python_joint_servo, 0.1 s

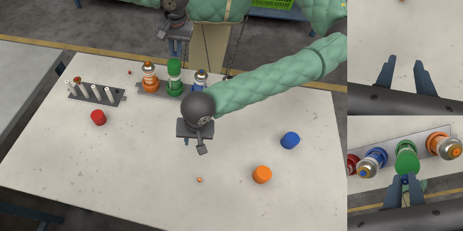R joints 110 52 -100 130 -77 87 -95, 576 -175 225, 0 -1 -100, -15 -99 1, 13. L joints 91 14 -93 78 -89 87 -117, 871 -92 100, 0 0 -100, 0 -100 0, 32. Torso joints 651. Base. Camera 1180 -114 764, -52 -7 -85, -9 100 -3
right.servo_j([1.921, 0.909, -1.742, 2.268, -1.347, 1.524, -1.655])
right.gripper.move(0.013)
left.servo_j([1.582, 0.249, -1.631, 1.357, -1.552, 1.513, -2.034])
left.gripper.move(0.032)
torso.move(0.651)
base.move(0.000, 0.000, 0.000)

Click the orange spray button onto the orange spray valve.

right.servo_j([1.912, 0.791, -1.731, 2.223, -1.338, 1.498, -1.586])
right.gripper.move(0.000)
left.servo_j([1.560, 0.219, -1.639, 1.218, -1.566, 1.492, -2.142])
